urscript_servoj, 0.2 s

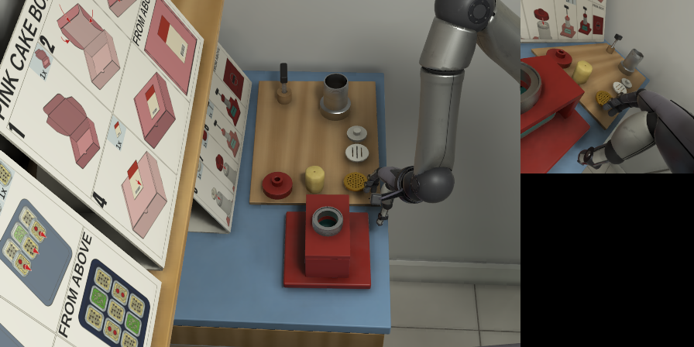R joints 140 8 29 134 91 64 10, 389 -141 72, 29 2 -96, 8 -100 1, 64, tips 13 1 105, 20 77 106, 5 77 105, -8 34 55. Torso joints 772. Base. Camera 615 860 1352, -1 -65 -76, -100 7 -4
servoj([2.4437, 0.1358, 0.5049, 2.3352, 1.5854, 1.1112, 0.1763])
rq_move(53)
set_thumb([0.013, 0.001, 0.105])
set_index([0.020, 0.077, 0.106])
set_middle([0.005, 0.077, 0.105])
set_ring([-0.008, 0.034, 0.055])
set_torso([0.772])
set_base([0.000, 0.000, 0.0000])

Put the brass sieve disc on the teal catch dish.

servoj([2.4950, 0.2482, 0.3617, 2.3568, 1.4538, 1.0305, -0.0863])
set_ring([-0.008, 0.034, 0.056])
